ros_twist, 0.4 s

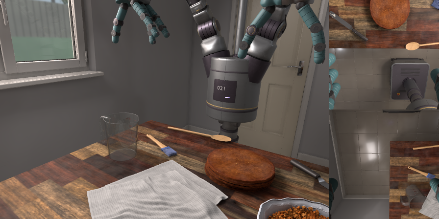R 736 -241 1264, 0 0 -100, 0 100 0, 202, tips 0 -119 232, 37 164 207, 0 116 235, -37 164 207. L 686 373 1219, 0 0 -100, 0 -100 0, 202, tips 0 120 232, 37 -117 234, 0 -117 234, -37 -117 234. Camera 1532 522 1251, -77 -56 -29, -59 81 1

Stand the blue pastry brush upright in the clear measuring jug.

right_twist: {linear: {x: 0.016, y: 0.022, z: -0.036}, angular: {x: 0.31, y: 0.02, z: 0.14}}
right_gripper: {position: 0.176}
right_thumb: {thumb_x: 0.000, thumb_y: 0.039, thumb_z: -0.002}
right_index: {index_x: 0.000, index_y: 0.000, index_z: 0.000}
right_middle: {middle_x: 0.000, middle_y: -0.044, middle_z: -0.002}
right_ring: {ring_x: 0.000, ring_y: 0.000, ring_z: 0.000}
left_twist: {linear: {x: 0.000, y: 0.000, z: 0.000}, angular: {x: 0.00, y: 0.00, z: 0.00}}
left_gripper: {position: 0.202}
left_thumb: {thumb_x: 0.000, thumb_y: 0.000, thumb_z: 0.000}
left_index: {index_x: 0.000, index_y: 0.000, index_z: 0.000}
left_middle: {middle_x: 0.000, middle_y: 0.000, middle_z: 0.000}
left_ring: {ring_x: 0.000, ring_y: 0.000, ring_z: 0.000}
